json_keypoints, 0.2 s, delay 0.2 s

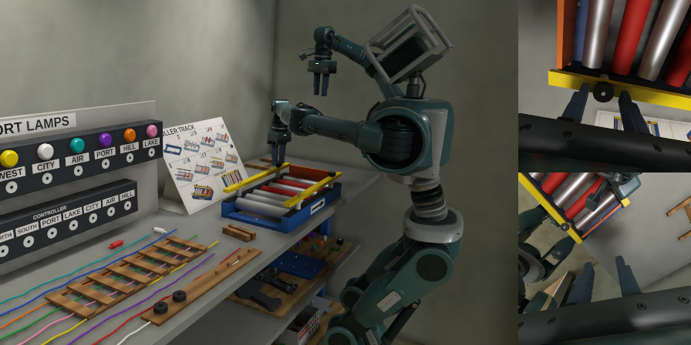R 371 -220 1207, 0 0 -100, 83 -56 0, 32. L 498 -140 939, 0 0 -100, 18 98 0, 44. Base. Camera -39 1488 1365, 34 -90 -27, -93 -36 4
{"right": {"points": [371.0, -218.9, 1326.6, 349.2, -204.9, 1206.6, 392.3, -234.2, 1206.6]}, "left": {"points": [497.8, -140.0, 1059.3, 503.9, -108.9, 939.3, 492.6, -171.5, 939.3]}, "base": [0.0, 0.0, 0.000]}

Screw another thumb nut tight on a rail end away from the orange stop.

{"right": {"points": [370.9, -218.3, 1327.0, 349.0, -204.5, 1207.0, 392.1, -233.8, 1207.1]}, "left": {"points": [492.6, -82.0, 1085.2, 487.8, -50.6, 965.2, 499.0, -113.2, 965.2]}}
